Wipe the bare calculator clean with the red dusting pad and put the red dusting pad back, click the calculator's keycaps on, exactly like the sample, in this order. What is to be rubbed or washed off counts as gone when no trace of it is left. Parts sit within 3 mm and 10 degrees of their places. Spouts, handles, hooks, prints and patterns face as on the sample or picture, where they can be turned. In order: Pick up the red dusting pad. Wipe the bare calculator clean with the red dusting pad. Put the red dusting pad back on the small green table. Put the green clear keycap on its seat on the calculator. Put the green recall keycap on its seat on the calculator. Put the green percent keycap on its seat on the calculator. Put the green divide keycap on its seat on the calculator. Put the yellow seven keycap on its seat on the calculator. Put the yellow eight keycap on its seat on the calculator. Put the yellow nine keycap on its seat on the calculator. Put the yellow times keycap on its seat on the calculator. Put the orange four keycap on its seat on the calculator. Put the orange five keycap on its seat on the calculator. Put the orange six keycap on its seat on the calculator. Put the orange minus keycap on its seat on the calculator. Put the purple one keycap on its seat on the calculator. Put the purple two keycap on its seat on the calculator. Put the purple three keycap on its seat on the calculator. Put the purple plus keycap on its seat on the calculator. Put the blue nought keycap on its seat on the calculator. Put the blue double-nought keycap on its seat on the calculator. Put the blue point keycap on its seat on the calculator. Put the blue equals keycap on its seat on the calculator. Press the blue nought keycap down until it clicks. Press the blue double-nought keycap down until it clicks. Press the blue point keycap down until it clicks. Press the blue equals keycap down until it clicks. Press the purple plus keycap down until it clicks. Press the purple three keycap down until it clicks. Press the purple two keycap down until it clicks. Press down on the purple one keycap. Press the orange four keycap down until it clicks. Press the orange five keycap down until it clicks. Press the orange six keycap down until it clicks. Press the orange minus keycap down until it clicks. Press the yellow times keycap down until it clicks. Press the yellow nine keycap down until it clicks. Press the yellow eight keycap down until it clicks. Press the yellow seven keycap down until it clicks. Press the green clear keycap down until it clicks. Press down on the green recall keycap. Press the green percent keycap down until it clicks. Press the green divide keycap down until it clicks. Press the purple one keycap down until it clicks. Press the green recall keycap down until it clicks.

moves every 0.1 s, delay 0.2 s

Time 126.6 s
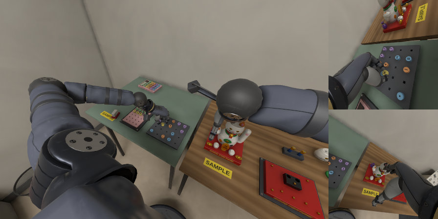C543 R549583317500600500567500574096t515488623i521606624m504606625r487607622l472604602e601530255 L493635368502600501403502475004t515466624i515439625m507456564r491459557l479459552e403555331

L457500531
L460500529
L464501526t501487496r500498499
L473504519
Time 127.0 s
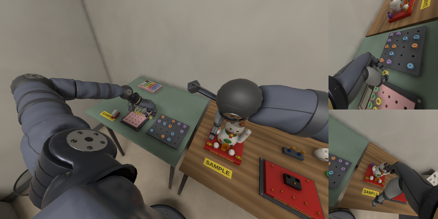C543 R549583317500600500567500574096t515488623i521606624m504606625r487607622l472604602e601530255 L474635381502600501403503475004t515466624i515439625m507455563r490459556l478458551e400551328

L483508512
L492509506
L497508502
L499505500500500500500
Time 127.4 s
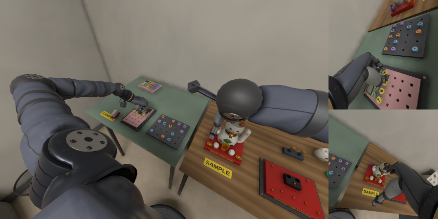C543 R549583317500600500567500574096t515488623i521606624m504606625r487607622l472604602e601530255 L466638388502600501403503476004t515466624i515439625m507455563r490457555l478458551e401552328

hold
hold
hold
L501500500
hold
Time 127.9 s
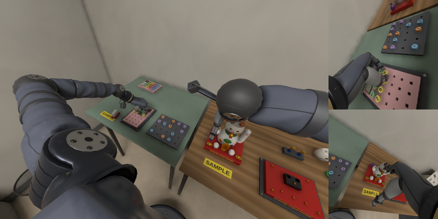C543 R549583317500600500567500574096t515488623i521606624m504606625r487607622l472604602e601530255 L465640388502600501403503476004t515466624i515439625m507455563r490457555l478458551e401553328

L500501500
hold
L500503499
L500505499
L500504500
hold
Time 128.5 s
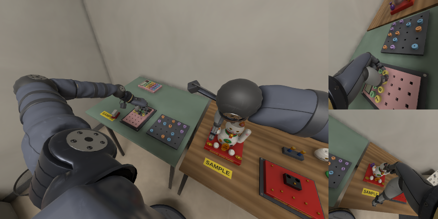C543 R549583317500600500567500574096t515488623i521606624m504606625r487607622l472604602e601530255 L465641388502600501403503476004t515466624i515439625m507455563r490457555l478458551e401553329

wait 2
L500500500t501494498i501507498
L500501500t501500500i500501500
Lt500502500i500498500
Lt500502500i500497500
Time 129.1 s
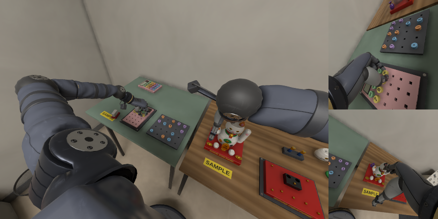C543 R549583317500600500567500574096t515488623i521606624m504606625r487607622l472604602e601530255 L465642388502600501403503476005t515467624i515439625m507455563r490457555l478458551e401553329

L500495500t500502500i500497500
L501491499t500502500
L508489496t500503500m500501504r500501502l500501501
L516490492i500499500m500500506r500502506l501502505
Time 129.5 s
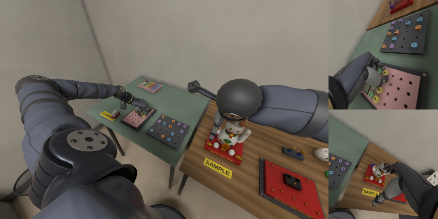C543 R549583317500600500567500574096t515488623i521606624m504606625r487607622l472604602e601530255 L465640388502600501403503476009t515470624i515435625m507455563r490457555l478458551e401553328

L528493486500501500500m499500506r500502504l500501503
L539498481m499500503r500500505l501502506
L544500479m499500502r500501505
L544500480m500500502
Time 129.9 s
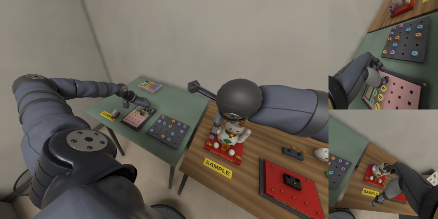C543 R549583317500600500567500574096t515488623i521606624m504606625r487607622l472604602e601530255 L475637383502600501403503476012t515472624i515434625m506456569r490459560l478460555e402553330

L544499480t500501500m500500502r500501503l500500502
L543499479m500500502r500500502
L541499480m500500502
L536500483m500500502e518511514
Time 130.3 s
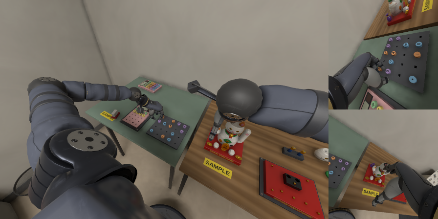C543 R549583317500600500567500574096t515488623i521606624m504606625r487607622l472604602e601530255 L494637374502600501403503477012t515472624i515434625m506456571r490460565l479461559e407559334

L527504487m500500502e515508511
L518508492m500500502
L508512495
L502511498
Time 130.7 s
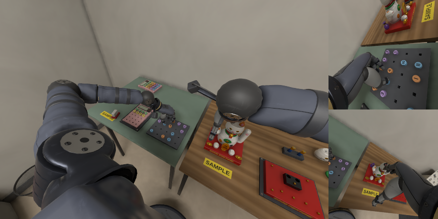C543 R549583317500600500567500574096t515488623i521606624m504606625r487607622l472604602e601530255 L508638368502600501403503477013t515473624i515434625m506456573r490460566l479461559e413564339

L500510500
L500509500
L500505500
hold
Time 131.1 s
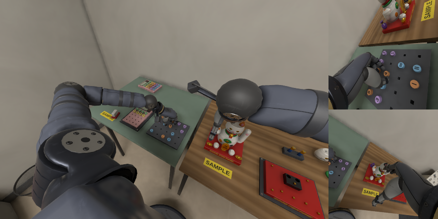C543 R549583317500600500567500574096t515488623i521606624m504606625r487607622l472604602e601530255 L510643367503600501403503476013t515473624i515434625m506456574r490460566l479461559e415566340

hold
Lt500496500i500504500
L499500500500499500500
Li500505500
Lt500496500i500505500
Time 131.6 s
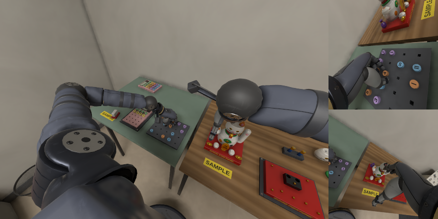C543 R549583317500600500567500574096t515488623i521606624m504606625r487607622l472604602e601530255 L510644367502600501403503476011t515472624i515435625m506456574r490460566l479461559e415566340

Li500505500
Lt500500499i500501500
L500496500t501495499i501506498m500500499r500500499
L500491500t501489497i502511496m500500497r500500497l501500497
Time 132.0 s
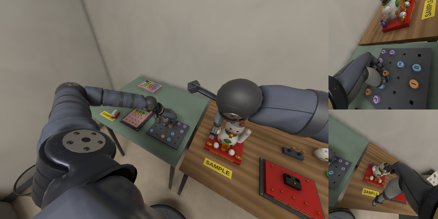C543 R549583317500600500567500574096t515488623i521606624m504606625r487607622l472604602e601530255 L510644367503600501403503476006t515469624i515439626m506456574r490460566l479461559e415566340

L500487500t501486496i502514495
L498486500m500500497r500500497
L489486504t501486496m500500497r500500497l501500498
L476488509i502514495m500500497l500500498
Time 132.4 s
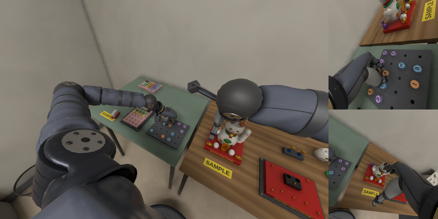C543 R549583317500600500567500574096t515488623i521606624m504606625r487607622l472604602e601530255 L509639367503600501403503476005t515468624i516440625m506456571r490460563l479461557e413564339

L463493515m500500497r500500497l500500498
L453498519m500500497r500500497l500500498
L449500520
L450500520m500500497r499499497l500499498
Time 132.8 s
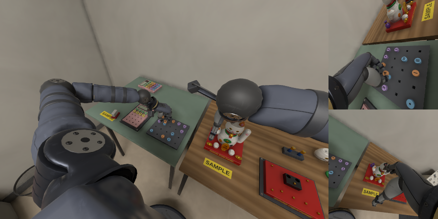C543 R549583317500600500567500574096t515488623i521606624m504606625r487607622l472604602e601530255 L497635372503600501403503476005t515468624i516440625m506456568r491460560l479461554e405557333

L450500520
L450500520
L450500520m500499497r500499499l500499499
L450500519
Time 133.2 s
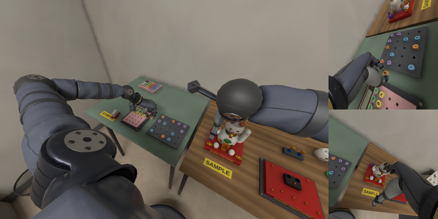C543 R549583317500600500567500574096t515488623i521606624m504606625r487607622l472604602e601530255 L474635381503600501403503475005t515468624i516440625m507456565r490459557l479460552e399551327

L453499519
L458500517r500499499l500499499
L469505512
L480508508
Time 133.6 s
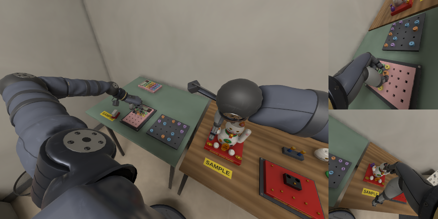C543 R549583317500600500567500574096t515488623i521606624m504606625r487607622l472604602e601530255 L453635389503600501403503475005t515468624i516440625m507455562r490458557l478459551e398549324

L490509504
L497508501
L500506500
L500502500
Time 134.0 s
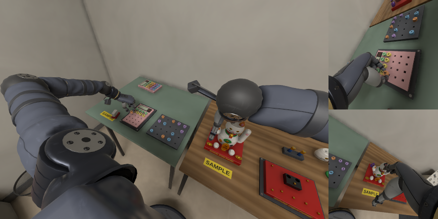C543 R549583317500600500567500574096t515488623i521606624m504606625r487607622l472604602e601530255 L445639392503600501403503476005t515468624i516440625m507455562r490458556l478458551e399551325

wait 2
L501500500
hold
L501503500
L501505500
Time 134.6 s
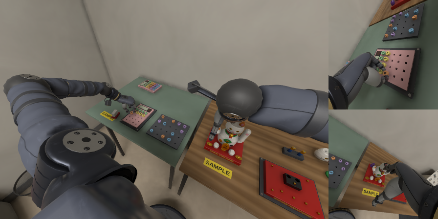C543 R549583317500600500567500574096t515488623i521606624m504606625r487607622l472604602e601530255 L445640393502600501403503476005t515468624i516440625m507455562r490458556l478458551e399551326

hold
hold
hold
L500501499t501493498i501507498
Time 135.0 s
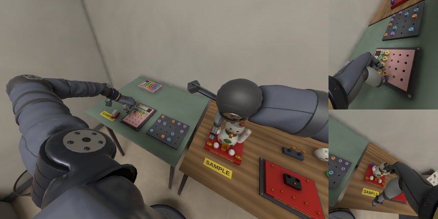C543 R549583317500600500567500574096t515488623i521606624m504606625r487607622l472604602e601530255 L445641393502600501403503476005t515468624i516440625m507455562r490458556l478458551e399552326

L500502500t501500500i500501500
Lt500502500i500499500
L500500500t500503500i500497500
L500495499t500503500i500496500
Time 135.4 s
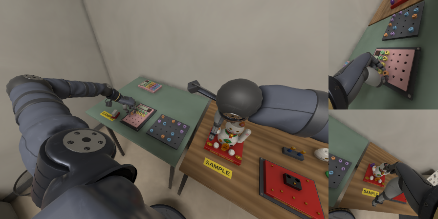C543 R549583317500600500567500574096t515488623i521606624m504606625r487607622l472604602e601530255 L445642393502600501403503476007t515469624i515440626m507455562r490458556l478458551e399552327

L501490499
L509489499t500501500i500497500m500500502r500502502l500501501
L519490498m500502507r500502506l501502505
L534494496m500501505l500501504
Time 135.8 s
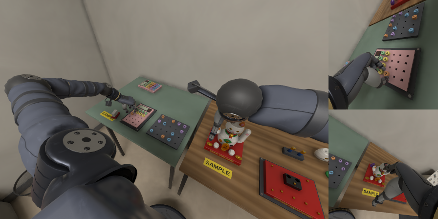C543 R549583317500600500567500574096t515488623i521606624m504606625r487607622l472604602e601530255 L446639392502600501403503475012t515472624i515436626m507455562r490458556l478458551e399551326

L547497494500501500500m500501507l501502504
L552499493m500500505r500500502l501501504
L552500493m500500505r500500502l501501504
L552500494r500500502
